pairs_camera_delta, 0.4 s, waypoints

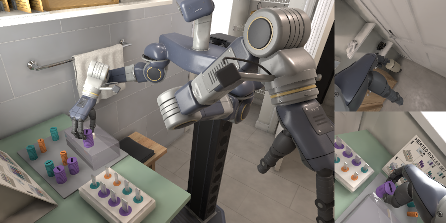R -301 81 900, -3 87 50, -45 43 -78, 31, tips 15 24 124, 23 70 126, 6 70 125, -10 43 56, -22 42 51. L 186 121 355, -2 86 52, -43 -48 77, 96, tips 15 12 123, 21 -106 124, 4 -106 125, -13 -107 122, -28 -104 102. Base. Camera 736, 3 -86 -51

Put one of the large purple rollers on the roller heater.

R: position x=+51 y=+41 z=-65 rotation rx=-0.2 ry=-14.1 rz=-8.8 grip=-15 thumb thumb_x=+1 thumb_y=+17 thumb_z=-4 index index_x=-1 index_y=-9 index_z=-2 middle middle_x=+0 middle_y=-8 middle_z=-3 ring ring_x=+0 ring_y=+0 ring_z=+0 little little_x=+0 little_y=+0 little_z=+0 | L: position x=+0 y=+0 z=+0 | base forward=+0 left=+0 turn_left=+0.0
